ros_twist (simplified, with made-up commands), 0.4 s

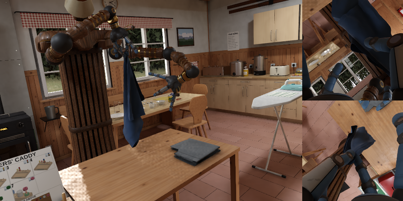R 421 160 1518, 0 30 -96, 16 -94 -29, 0, tips 0 -6 181, 116 0 177, 0 12 183, -116 0 177. L 569 300 1229, -76 -44 -47, 50 -86 0, 79, tips 0 49 179, 143 0 160, 0 -50 179, -146 0 157. Base. Camera 1796 -564 1481, -82 53 -20, 56 82 -10

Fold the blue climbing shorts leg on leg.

right_twist: {linear: {x: 0.000, y: 0.000, z: 0.000}, angular: {x: 0.00, y: 0.00, z: 0.00}}
right_gripper: {position: 0.000}
right_thumb: {thumb_x: 0.000, thumb_y: 0.000, thumb_z: 0.000}
right_index: {index_x: 0.000, index_y: 0.000, index_z: 0.000}
right_middle: {middle_x: 0.000, middle_y: 0.000, middle_z: 0.000}
right_ring: {ring_x: 0.000, ring_y: 0.000, ring_z: 0.000}
left_twist: {linear: {x: 0.000, y: 0.000, z: 0.000}, angular: {x: 0.00, y: 0.00, z: 0.00}}
left_gripper: {position: 0.079}
left_thumb: {thumb_x: 0.000, thumb_y: 0.000, thumb_z: 0.000}
left_index: {index_x: 0.000, index_y: 0.000, index_z: 0.000}
left_middle: {middle_x: 0.000, middle_y: 0.000, middle_z: 0.000}
left_ring: {ring_x: 0.000, ring_y: 0.000, ring_z: 0.000}
cmd_vel: {linear: {x: 0.000, y: 0.000}, angular: {z: 0.000}}
